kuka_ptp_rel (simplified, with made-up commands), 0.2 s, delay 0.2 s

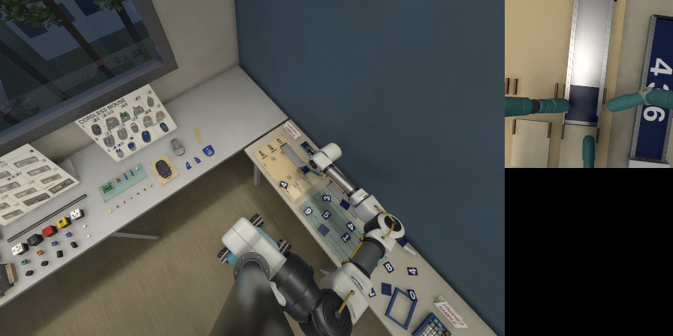R joints 69 14 -97 88 70 -68 111, 556 106 21, 3 18 -98, 83 -55 -8, 49, tips 0 -31 170, 27 15 171, -27 15 171. Torso joints 452. Base. Camera 21 35 1143, 26 25 -93, 69 -72 0

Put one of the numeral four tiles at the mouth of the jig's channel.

PTP_REL {A1 1.85, A2 -0.54, A3 -1.93, A4 -2.08, A5 2.62, A6 -1.17, A7 -17.71}
GRIP(41.8)
SET_thumb({thumb_x 0.0, thumb_y 0.0, thumb_z -0.3})
SET_index({index_x -0.7, index_y -0.1, index_z -0.3})
SET_middle({middle_x -0.2, middle_y -0.2, middle_z -0.3})
